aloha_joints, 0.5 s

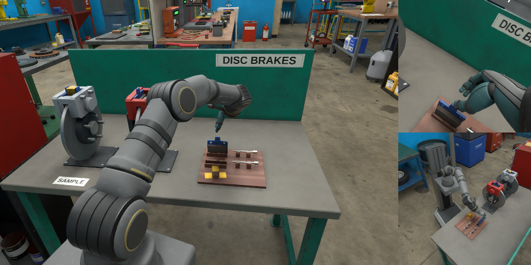R joints -2 56 -21 60 64 51 -50, 667 18 877, -8 33 -94, 97 25 1, 19, tips 13 23 105, 17 55 106, 4 55 105. Torso joints 497. Base. Camera -144 -254 1350, 79 34 -50, 38 -92 -3
[-0.033, 0.974, -0.359, 1.043, 1.109, 0.887, -0.865, 0.24, 0.013, 0.023, 0.105, 0.017, 0.055, 0.106, 0.004, 0.055, 0.105, 0.497, 0.000, 0.000, 0.000]

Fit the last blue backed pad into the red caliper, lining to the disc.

[-0.011, 1.034, -0.317, 1.057, 1.142, 0.837, -0.931, 0.11, 0.013, 0.029, 0.105, 0.017, 0.049, 0.106, 0.004, 0.050, 0.105, 0.497, 0.000, 0.000, 0.000]
